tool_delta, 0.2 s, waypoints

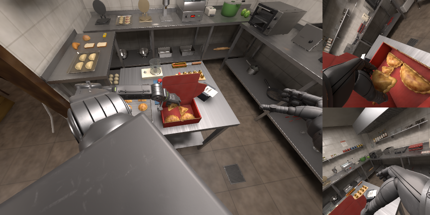R 306 225 176, -41 45 79, 88 -3 47, 81, tips 13 -10 103, 18 89 104, 3 90 105, -11 90 102, -24 88 86. L 73 581 411, 0 97 24, -99 3 -12, 62, tips 12 -5 105, 18 -85 106, 4 -73 106, -10 -75 102, -23 -76 91. Base. Head 50 56. Camera 712, 0 83 56, 100 0 0

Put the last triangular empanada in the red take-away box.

R500501500500500500500 L500500520500500500485t501495500i500503501m500502500r500500500 B500500500
